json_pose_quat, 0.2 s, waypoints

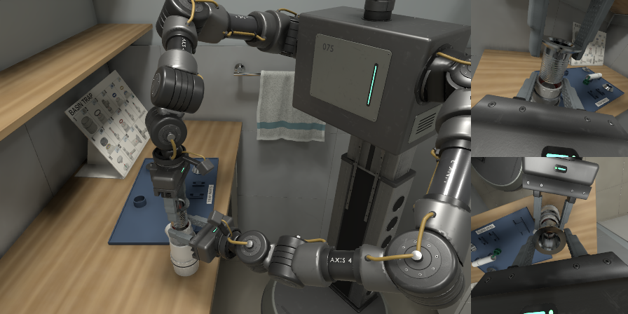R 585 -69 209, 0 0 -100, 71 71 0, 57. L 583 -66 148, 38 -91 -14, -92 -39 1, 47. Base. Camera 815 502 729, -48 -69 -54, -81 58 -2
{"right": {"position": [0.585, -0.069, 0.209], "rotation": [0.001, 0.383, 0.924, -0.001], "gripper": 0.057}, "left": {"position": [0.583, -0.066, 0.148], "rotation": [0.366, 0.630, -0.415, 0.545], "gripper": 0.047}, "base": [0.000, 0.000, 0.000]}

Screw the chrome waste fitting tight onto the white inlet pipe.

{"right": {"position": [0.584, -0.068, 0.205], "rotation": [0.000, 0.383, 0.924, 0.000], "gripper": 0.047}, "left": {"position": [0.583, -0.067, 0.148], "rotation": [0.366, 0.631, -0.415, 0.544], "gripper": 0.038}}
